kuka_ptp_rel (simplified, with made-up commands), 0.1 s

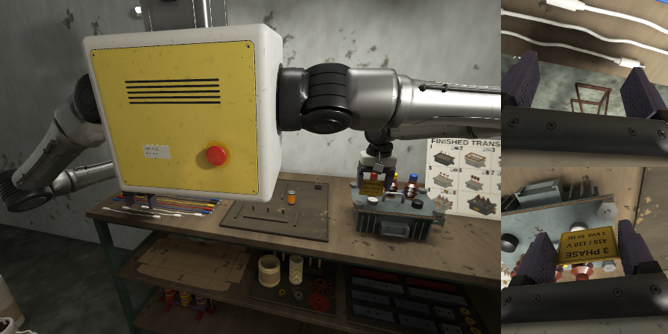R joints 51 86 -75 128 74 -73 45, 332 -416 200, 0 0 -100, 2 100 0, 70. L joints -18 53 -3 114 49 -85 21, 311 441 60, 0 0 -100, 0 -100 0, 94. Torso joints 466. Base. Camera -451 -207 573, 90 22 -38, 22 -97 -4

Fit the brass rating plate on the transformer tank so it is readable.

R: PTP_REL {A1 -1.32, A2 2.23, A3 -0.78, A4 -1.64, A5 0.53, A6 2.96, A7 -3.38}
R: GRIP(63.6)
